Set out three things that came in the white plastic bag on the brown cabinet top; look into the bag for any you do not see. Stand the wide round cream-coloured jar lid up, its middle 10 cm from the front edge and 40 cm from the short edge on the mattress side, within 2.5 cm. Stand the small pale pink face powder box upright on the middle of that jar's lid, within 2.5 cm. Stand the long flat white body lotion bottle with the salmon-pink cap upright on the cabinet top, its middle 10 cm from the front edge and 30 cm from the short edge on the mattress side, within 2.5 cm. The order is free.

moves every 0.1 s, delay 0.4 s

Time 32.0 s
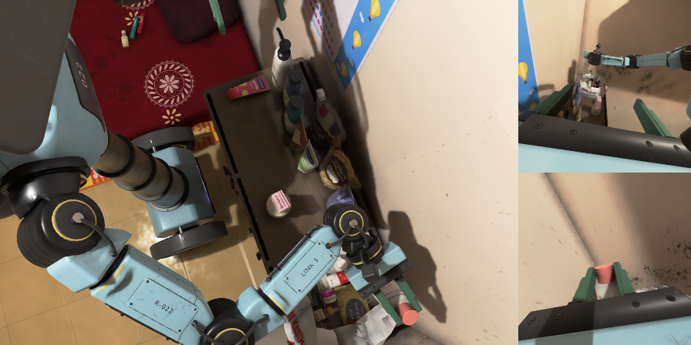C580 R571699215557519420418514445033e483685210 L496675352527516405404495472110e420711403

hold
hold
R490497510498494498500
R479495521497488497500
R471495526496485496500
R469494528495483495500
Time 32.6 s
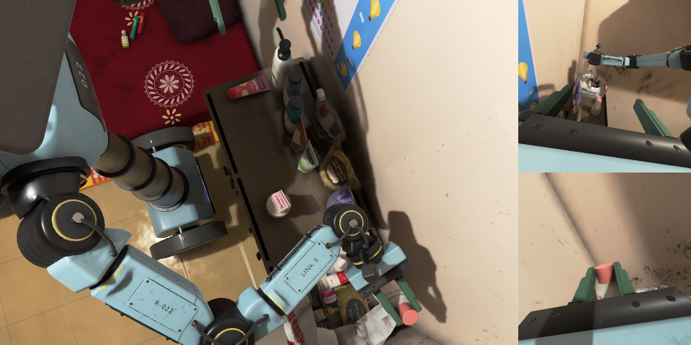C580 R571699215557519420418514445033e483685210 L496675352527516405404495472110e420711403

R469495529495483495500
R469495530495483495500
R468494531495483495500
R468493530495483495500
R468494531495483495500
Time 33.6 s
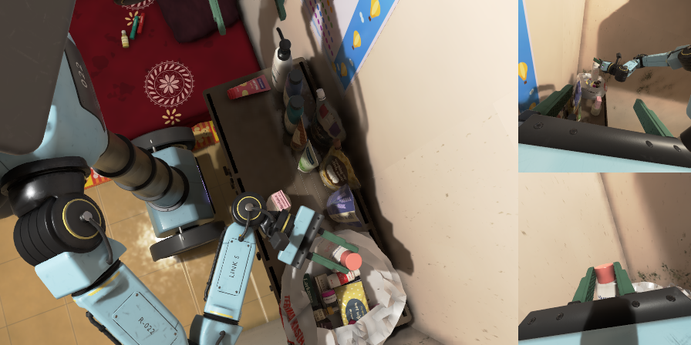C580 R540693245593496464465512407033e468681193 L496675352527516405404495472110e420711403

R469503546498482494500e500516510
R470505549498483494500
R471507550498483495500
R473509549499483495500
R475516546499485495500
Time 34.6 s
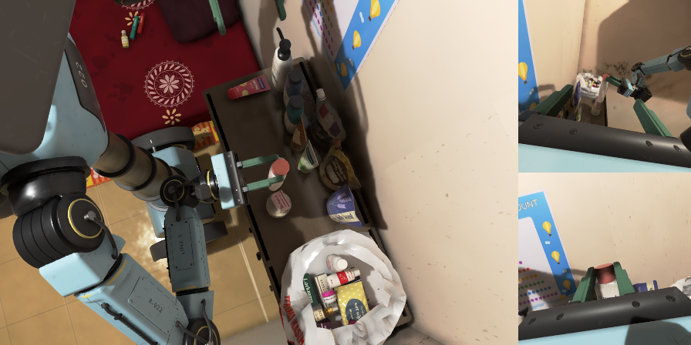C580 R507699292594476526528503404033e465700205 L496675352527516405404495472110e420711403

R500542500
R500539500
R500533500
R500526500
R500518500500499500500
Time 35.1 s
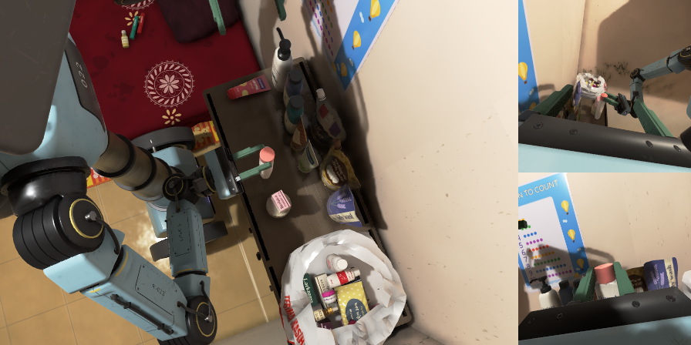C580 R503722298591474533535502406033e462708212 L496675352527516405404495472110e420711403

R500511500
R500505500
hold
hold
R500502500
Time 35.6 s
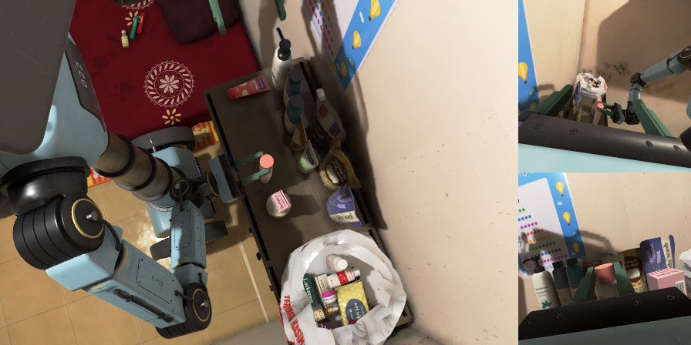C580 R504736298590474534536502407033e459712216 L496675352527516405404495472110e420711403

R500503500
hold
hold
hold
R500504500499500501529
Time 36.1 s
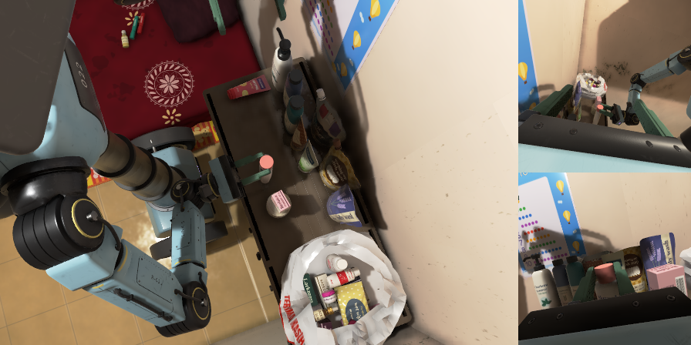C580 R504737298590473534536502407033e459712216 L496675352527516405404495472110e420711403

hold
hold
hold
hold
hold
R495496498
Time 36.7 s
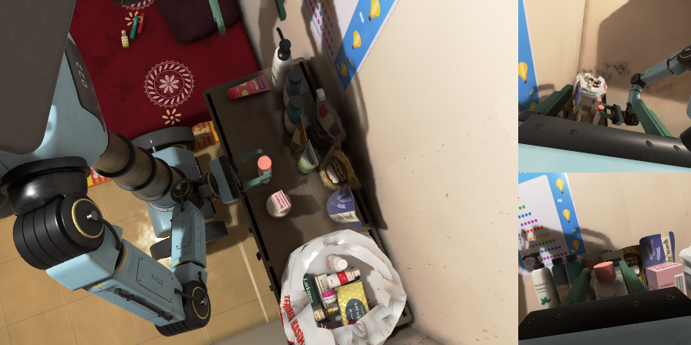C580 R504738298590474534536502407062e459713216 L496675352527516405404495472110e420711403

R485489494500500501500
R478483492498500505500
R476479491496500510500e497487479
R478478492495500514500e498485479
R481480493494500516500e498486481
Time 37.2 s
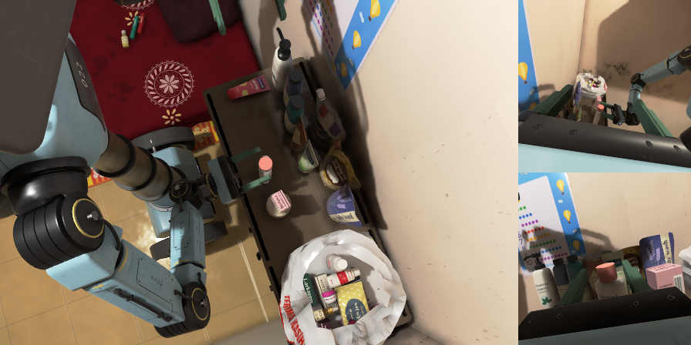C580 R501736297591475534536502407062e458712214 L496675352527516405404495472110e420711403

R485484494494500515500
R489488496496500511500
R493492498498500507500
R497497499499500503500
hold
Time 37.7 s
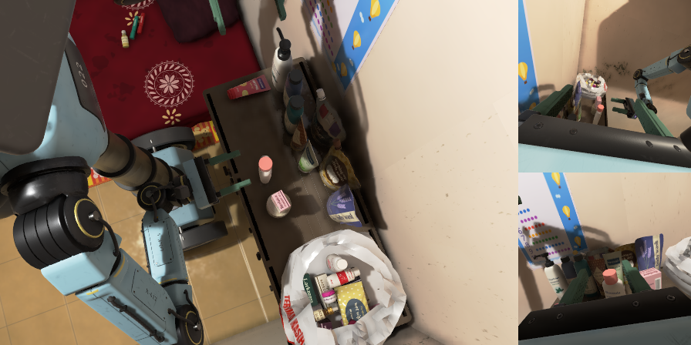C580 R489725293594502535535502406062e457705204 L496675352527516405404495472110e420711403

R500500500
hold
hold
hold
hold
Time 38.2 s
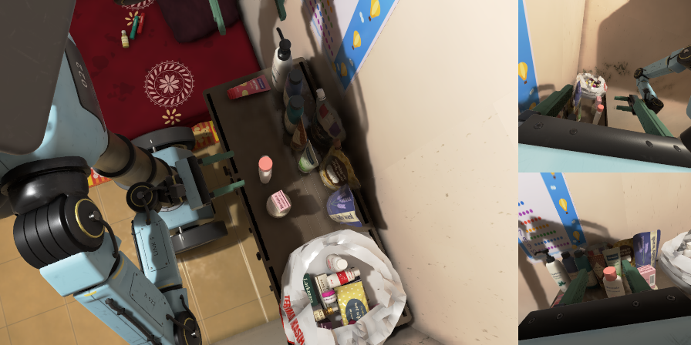C580 R487723292593509535535502406062e456704202 L496675352527516405404495472110e420711403

hold
hold
hold
hold
hold
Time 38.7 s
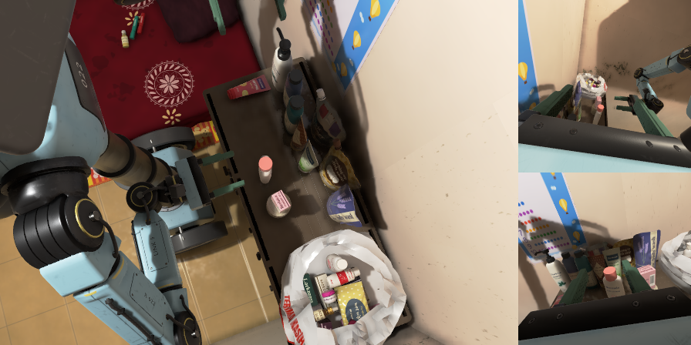C580 R487723292593509535535502406062e456704202 L496675352527516405404495472110e420711403

done
